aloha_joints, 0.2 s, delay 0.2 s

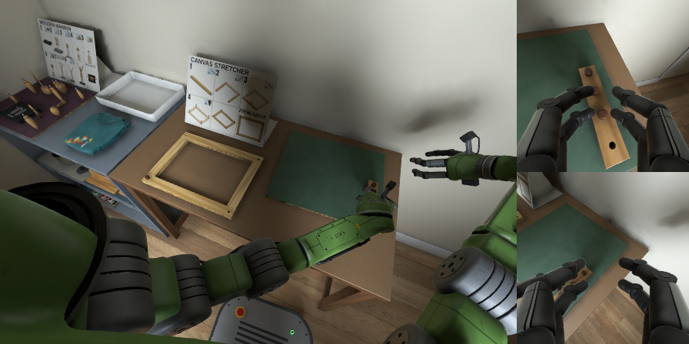R joints 30 15 70 19 75 -104 57, 667 -342 194, 54 46 -71, 65 -76 0, 46, tips 18 -31 147, 18 31 146, -18 31 146, -18 -31 146. L joints -50 13 40 42 -10 -60 142, 580 -258 60, 70 -29 -65, -39 -92 0, 24, tips 18 19 146, 18 -20 146, -18 -20 146, -18 20 146. Torso joints 653. Base. Head 18 54. Camera 104 20 731, 56 18 -81, 31 -95 0
[-0.867, 0.224, 0.690, 0.726, -0.178, -1.040, 2.470, 0.19, 0.018, 0.019, 0.146, 0.018, -0.020, 0.146, -0.018, -0.020, 0.146, -0.018, 0.020, 0.146, 0.522, 0.254, 1.221, 0.338, 1.305, -1.822, 0.988, 0.36, 0.018, -0.031, 0.147, 0.018, 0.031, 0.146, -0.018, 0.031, 0.146, -0.018, -0.031, 0.146, 0.653, 0.000, 0.000, 0.000, 0.310, 0.939]

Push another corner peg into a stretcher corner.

[-0.868, 0.225, 0.682, 0.723, -0.184, -1.030, 2.473, 0.18, 0.018, 0.019, 0.147, 0.018, -0.019, 0.146, -0.018, -0.019, 0.146, -0.018, 0.019, 0.146, 0.522, 0.253, 1.222, 0.338, 1.305, -1.822, 0.989, 0.36, 0.018, -0.031, 0.147, 0.018, 0.031, 0.147, -0.018, 0.031, 0.146, -0.018, -0.031, 0.146, 0.653, 0.000, 0.000, -0.001, 0.308, 0.939]
